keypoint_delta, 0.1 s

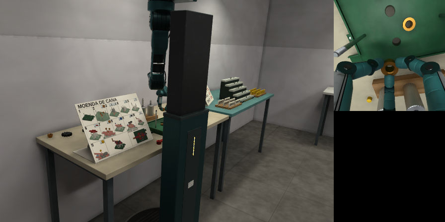R -9 454 1696, 1 100 0, -99 1 -15, 22, tips 0 -19 151, 17 10 151, -17 10 151. Base. Camera 576, 1 27 96, 100 -4 0

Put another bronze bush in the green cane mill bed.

R498534479484501496513500501t500526485i466479473m534480473 B500500500
